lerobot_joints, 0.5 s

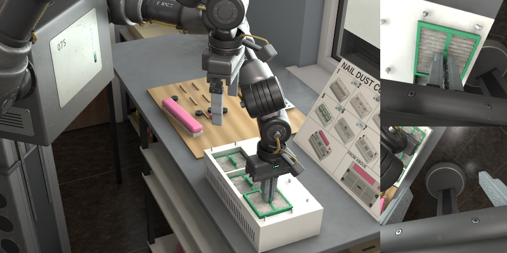R joints 148 -1 -146 97 -28 53 -173, 518 -99 434, 0 0 -100, 0 -100 0, 110. L joints 94 -8 -124 59 -61 21 -70, 602 24 116, 0 0 -100, -77 -64 0, 5. Torso joints 765. Base. Camera 752 -1014 988, -27 80 -54, 95 31 -1
{"right_j1.pos": 148.4, "right_j2.pos": -0.8, "right_j3.pos": -146.0, "right_j4.pos": 96.5, "right_j5.pos": -28.0, "right_j6.pos": 52.8, "right_j7.pos": -172.7, "right_grip.pos": 100, "left_j1.pos": 94.2, "left_j2.pos": -7.7, "left_j3.pos": -124.3, "left_j4.pos": 58.7, "left_j5.pos": -61.0, "left_j6.pos": 21.0, "left_j7.pos": -69.8, "left_grip.pos": 4, "t1.pos": 765.0, "forward.pos": 0.0, "left.pos": 0.0, "turn_left.pos": 0.0}

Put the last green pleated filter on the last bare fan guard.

{"right_j1.pos": 148.5, "right_j2.pos": -0.7, "right_j3.pos": -146.0, "right_j4.pos": 96.6, "right_j5.pos": -28.0, "right_j6.pos": 52.8, "right_j7.pos": -172.7, "right_grip.pos": 100, "left_j1.pos": 91.8, "left_j2.pos": -8.4, "left_j3.pos": -125.6, "left_j4.pos": 56.4, "left_j5.pos": -59.7, "left_j6.pos": 20.4, "left_j7.pos": -70.5, "left_grip.pos": 0, "t1.pos": 765.0, "forward.pos": 0.1, "left.pos": 0.0, "turn_left.pos": 0.0}
